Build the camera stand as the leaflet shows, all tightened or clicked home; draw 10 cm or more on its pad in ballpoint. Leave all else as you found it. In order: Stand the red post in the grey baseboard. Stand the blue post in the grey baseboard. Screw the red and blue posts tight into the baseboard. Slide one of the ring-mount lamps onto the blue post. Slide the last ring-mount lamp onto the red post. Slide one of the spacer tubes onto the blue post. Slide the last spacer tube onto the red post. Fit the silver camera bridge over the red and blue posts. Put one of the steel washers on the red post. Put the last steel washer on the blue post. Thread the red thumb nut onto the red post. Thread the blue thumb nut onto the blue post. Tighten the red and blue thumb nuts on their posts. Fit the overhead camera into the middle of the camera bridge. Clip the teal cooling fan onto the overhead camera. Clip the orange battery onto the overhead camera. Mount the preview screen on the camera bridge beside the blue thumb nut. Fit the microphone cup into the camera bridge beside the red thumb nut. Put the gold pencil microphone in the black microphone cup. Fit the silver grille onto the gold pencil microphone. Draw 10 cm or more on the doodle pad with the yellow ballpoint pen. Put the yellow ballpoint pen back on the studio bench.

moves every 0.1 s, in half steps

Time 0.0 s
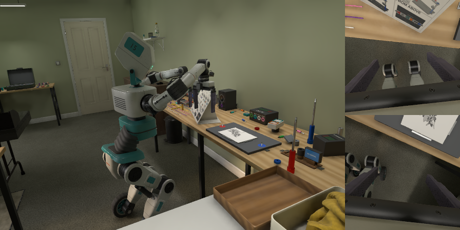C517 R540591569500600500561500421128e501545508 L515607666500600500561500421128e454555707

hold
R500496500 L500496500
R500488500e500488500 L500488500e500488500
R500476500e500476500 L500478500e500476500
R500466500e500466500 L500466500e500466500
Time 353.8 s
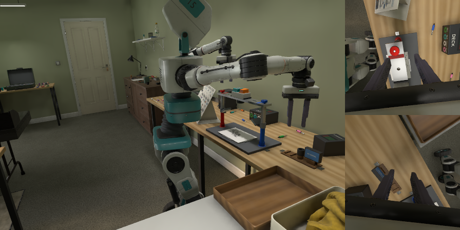C517 R628589478499600500405499531043e565518439 L587560627501600500592500539063e539513682

R550548518500466498500 L470500601
R548550518500466498500 L470500601
R548550518500466498500 L472500601
R548548516500466498500 L472500599
R550548516500464498500 L473500591
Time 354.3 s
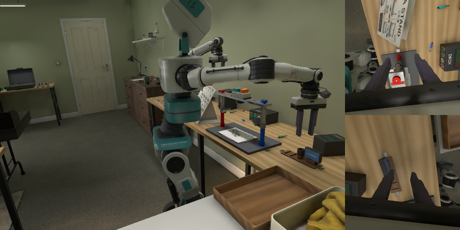C517 R643604483499600500400499496043e576523450 L578560658500600500592500539063e519521692

R550550516500464498500 L479500572
R548550518500466498500 L486500549
R548548516500468498500 L493500523
R545544513500470500500
R533534512500476500500
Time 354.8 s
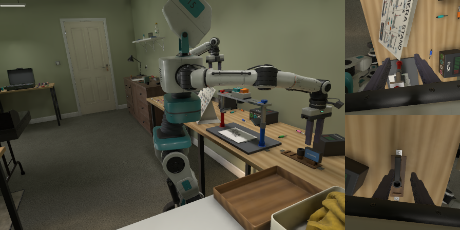C517 R656617487499600500406499466043e586532464 L575560667500600500592500539063e512524694

R523524509500484498500
R512510503500492498500
R504502500
hold
hold
R502522498
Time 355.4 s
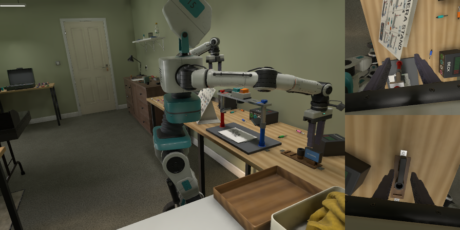C517 R658619488499600500408500461043e588534469 L575560667500600500592500539063e512523694

R502544498498500498500
R502556500
R504556500
R502546502
R500532502
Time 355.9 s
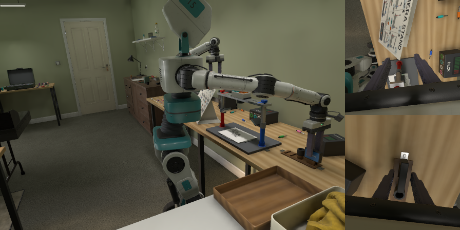C517 R658633488500600499408500461043e588542473 L575560666500600500592500539063e512523694

R500516500
hold
hold
R500500500500498500500
hold
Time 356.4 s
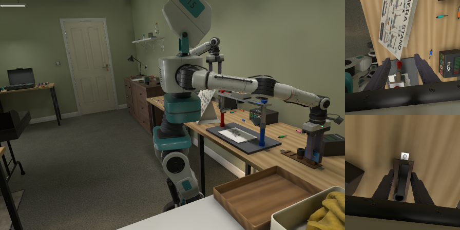C517 R658635488500600499408500460043e588543473 L575560666500600500592500539063e512523694

hold
R500500500500500500460
R500500500500500500460
R500500500500500500460
hold
R500500500500500500465
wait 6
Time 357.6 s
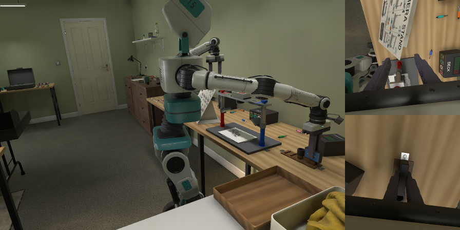C517 R658635488500600499408500460017e588543474 L575560666500600500592500539063e512523694

R500480500
R500456502
R495436505
R488426513
R485416522e491444473
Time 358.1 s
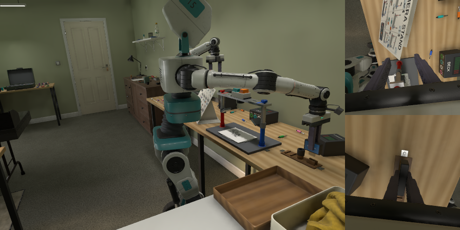C517 R657622490501600499408501460017e587536468 L575560666500600500592500539063e512523694

R480406530e488438478
R476402531
R476404533
R476404533
R476402533
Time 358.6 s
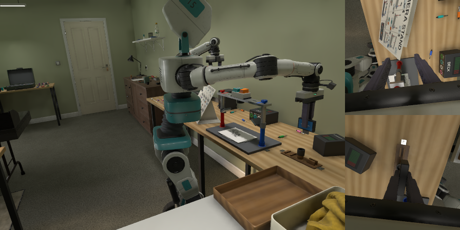C517 R651596498501600499408501460017e585521464 L575560666500600500592500539063e512523694

R478402534
R478404536500502500500
R479412542
R480424548
R483442560
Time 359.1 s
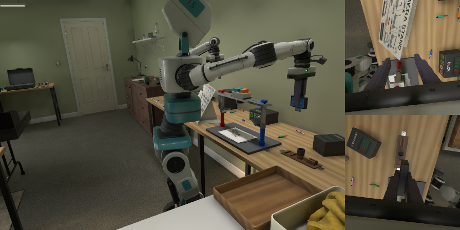C517 R645571509501600499408501461017e583510466 L575560666500600500592500539063e512523694

R485456573e509472545
R490474587e513478558
R491490596e517488564
R484498597
R473500591
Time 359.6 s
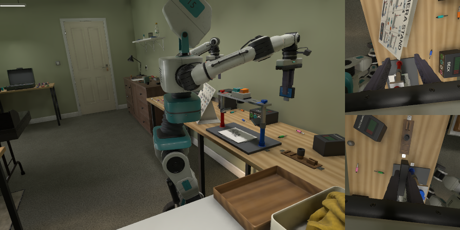C517 R642565533501600499408500461017e587505482 L576560667500600500592500539063e512523694

R456500579
R441500570
R427498558
R414498548
R410498544502500502500e490480497
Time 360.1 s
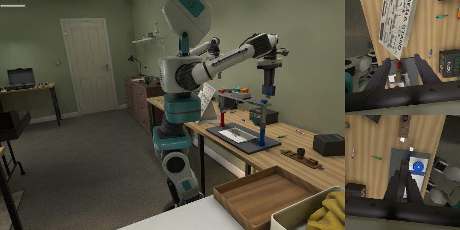C517 R627565550502600499408501461017e586502486 L576560666500600500592500539063e512523694

R417500538e492480503
R440508527
R466514514
R487510505
hold
